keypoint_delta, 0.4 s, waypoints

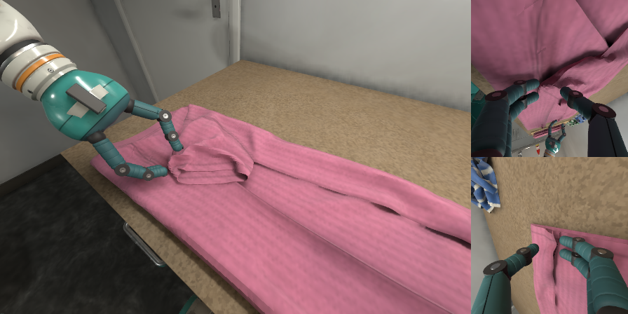R 355 209 4, 36 77 52, -43 63 -64, 32, tips 0 -25 145, 12 24 147, -12 23 146. L -120 202 179, 58 81 -4, 48 -30 82, 33, tips 0 25 145, 12 -24 146, -12 -24 146. Base. Head 34 49. Camera 1043, 0 75 66, 100 0 0

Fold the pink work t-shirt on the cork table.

R493479493480539468468522450t500500500i500500500m500501500 L490488501486514464486496470t500500500i500499500m500499500 B500500500
